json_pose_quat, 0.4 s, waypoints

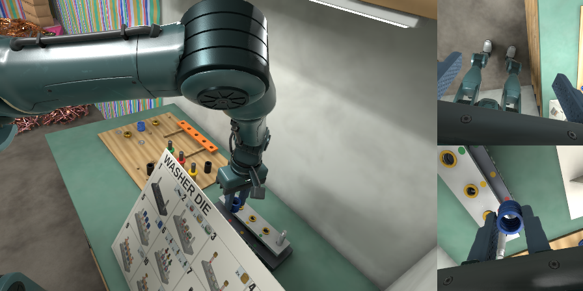R 84 -639 117, 1 0 -100, -20 98 0, 29. L 457 -15 438, 0 0 -100, 0 -100 0, 110. Base. Camera -308 -421 637, 74 -28 -62, -26 -96 12
{"right": {"position": [0.084, -0.639, 0.117], "rotation": [0.005, -0.099, 0.995, 0.001], "gripper": 0.029}, "left": {"position": [0.457, -0.015, 0.438], "rotation": [0.001, 1.000, 0.001, 0.000], "gripper": 0.110}, "base": [0.000, 0.000, 0.000]}

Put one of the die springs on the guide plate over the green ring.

{"right": {"position": [0.031, -0.709, 0.117], "rotation": [0.001, -0.216, 0.976, -0.002], "gripper": 0.020}}
